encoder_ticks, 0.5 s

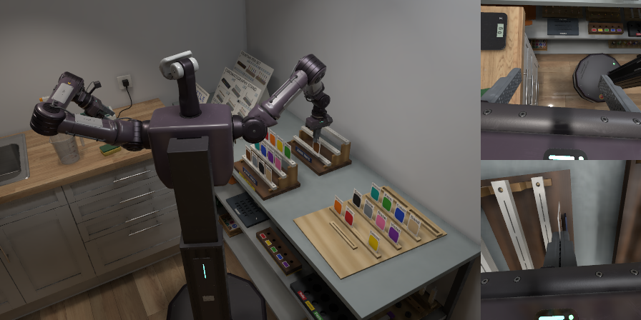R joints -20 134 -22 98 -37 37 90, 388 -536 155, -2 5 -100, -42 91 5, 0. L joints 43 131 -36 118 -54 66 50, 333 380 359, 22 -60 -77, -94 -35 0, 110. Torso joints 779. Base. Camera -1214 -172 1162, 82 0 -57, -3 -100 -5
1819,3571,1793,3163,1630,2472,3072,0,2534,3536,1644,3386,1437,2793,2612,110,779,0,0,2048

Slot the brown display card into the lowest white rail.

1559,3625,2065,2924,1556,2574,3095,0,2535,3537,1645,3386,1436,2796,2612,110,778,0,0,2048
